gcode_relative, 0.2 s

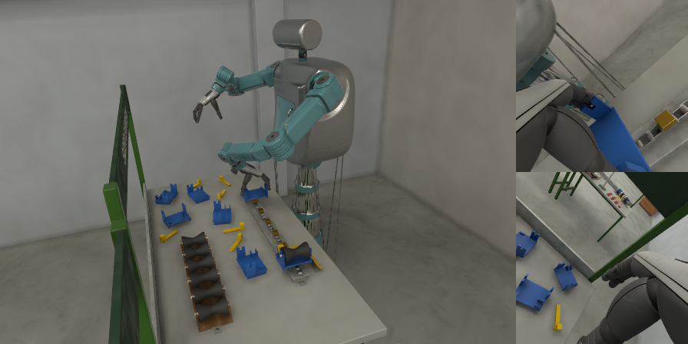R 417 -223 368, 0 0 -100, 100 0 0, 96, tips 15 -12 123, 21 106 124, 4 106 125. L 308 110 106, 0 1 -100, 100 -1 0, 96, tips 15 15 122, 21 -110 122, 4 -104 126. Base. Camera 740 1469 849, -29 -86 -42, -94 34 -5

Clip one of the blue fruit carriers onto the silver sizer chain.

T2 G91 G1 X0.2 Y-0.1 Z-0.7 A0.2 B0.2 C0.2 S92.5
